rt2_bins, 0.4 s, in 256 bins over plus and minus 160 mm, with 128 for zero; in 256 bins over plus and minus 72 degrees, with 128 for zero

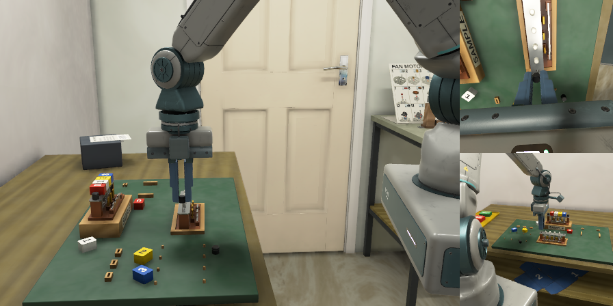R 548 49 86, 0 0 -100, -98 -21 0, 11. Base. Camera 347 778 354, 15 -96 -25, -99 -15 0

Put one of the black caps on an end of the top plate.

0 126 128 125 128 128 127 254 128 128 128
